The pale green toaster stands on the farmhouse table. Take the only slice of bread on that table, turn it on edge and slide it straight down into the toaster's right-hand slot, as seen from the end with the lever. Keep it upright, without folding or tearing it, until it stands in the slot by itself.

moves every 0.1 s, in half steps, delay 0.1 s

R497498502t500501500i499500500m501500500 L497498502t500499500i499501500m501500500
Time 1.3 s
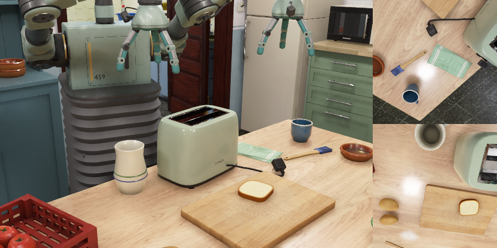C519 R476547514500600500593500537142t500418647i571541647m429541647e408507511 L572543557500600500407500463142t500582647i571459647m429459647e506509549

R496504495498490501500t500509500i492496500m508496500 L494512495498510501500t500491500i492505500m508505500
R496516488496474501500t500512500i490494500m510494500 L489536486494524502500t500488500i490506500m510506500
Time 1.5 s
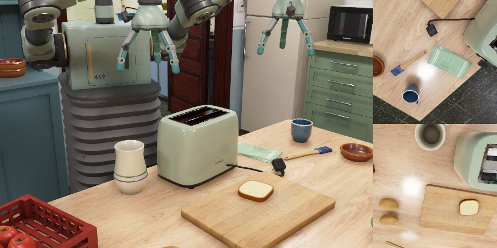C519 R476548514499600500592501539136t500424647i565538647m435538647e408507511 L571544556500600500406499465136t500576647i566462647m434462647e506509549

R495530476491454502500t500511500i491494500m509494500 L483566470491542504500t500489500i490505500m510506500
R495542466488438504500t500507499i491495499m509495499 L479590461486556505500t500492500i491505500m509505500
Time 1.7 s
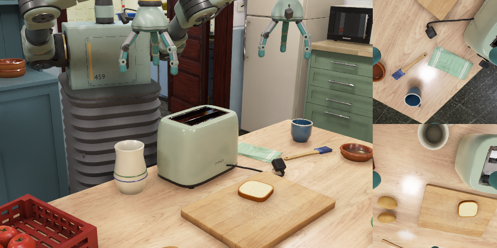C519 R476550512499600497586502551122t500431647i560534647m440534647e408508511 L570550554498600497403497477122t500569647i560465647m440466647e505511548

R496550461485430504500t500506500i491495500m509495500 L477604455484566505500t500494500i490505500m510506500
R495554459485426504500t500505500i491495500m509495500 L476610453481570504500t500495500i490506500m510505500e485546476
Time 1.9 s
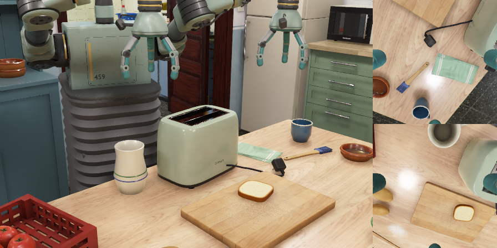C519 R476554509499600494578505563113t500434647i555532647m445532647e407509510 L569557551496600494401496491113t500566647i555468647m445468647e504515545

R495554459485424504500t500506500i490494500m510494500 L476610453478570504500t500495500i491506500m510505500
R496552461484422502500t500507500i490494500m510494500 L474610452475568503500t500493500i490506500m510506500
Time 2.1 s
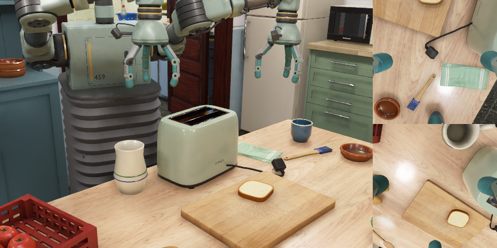C519 R475558505499600490563508578102t500437647i550529647m450529647e406511509 L567566547493599489401494511101t500563647i549472647m451471647e502518544

R496554461484422502500t500508500i490494500m510494500 L476610453472566503500t500492500i490506500m510506500
R499554461483424500500t500508500i490494500m510494500 L476612453471564501500t500492500i490506500m510506500
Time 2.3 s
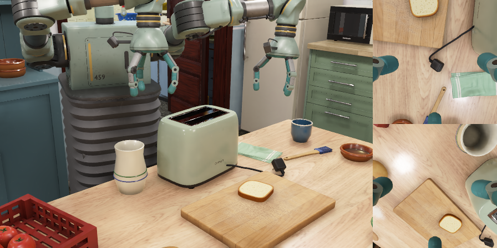C519 R475563502502599486544512589089t500442647i543525647m457525647e405513507 L565575542489598484405495530089t500558647i543475647m457475647e502522542

R499556461482424499500t500508500i490494500m510494500 L477610455468562501500t500492500i490506500m510506500
R500556463482424499500t500508500i490494500m510494500 L477610455464560499500t500492500i489506500m510506500
